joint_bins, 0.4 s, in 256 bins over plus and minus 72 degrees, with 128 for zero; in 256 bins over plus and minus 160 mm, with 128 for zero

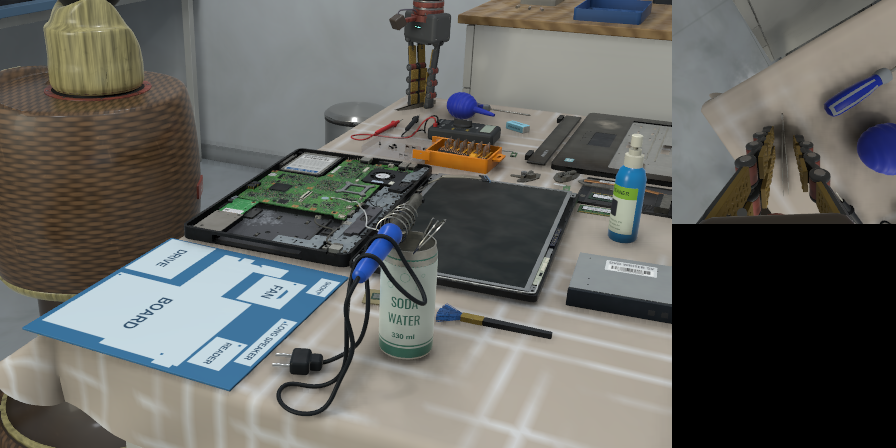R joints -25 43 10 82 0 45 -11, 643 292 20, -1 0 -100, 59 -80 0, 24. Torso joints 89. Base. Camera 416 -1443 457, 2 92 -39, 100 -2 1

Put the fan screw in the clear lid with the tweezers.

128 128 128 128 128 128 128 26 128 128 128 128
